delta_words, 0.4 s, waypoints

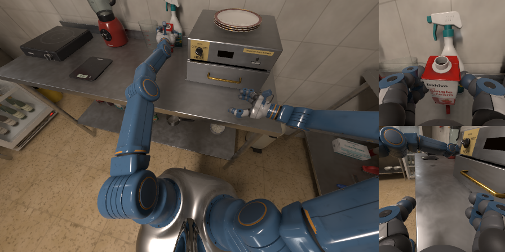R 212 407 369, -81 21 55, 56 0 83, 85, tips 0 -55 116, 15 53 117, -15 53 117. L -129 353 878, 5 -3 100, 100 3 -5, 47, tips 0 36 116, 15 -35 117, -16 -32 117. Camera 495, 0 85 52, 100 0 0

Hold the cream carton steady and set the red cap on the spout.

R right 0 open 1t500499500i500500500m500500500 L right 1 down 12 near 2 tipnear 6 close 15t500491498i499510497m501504499
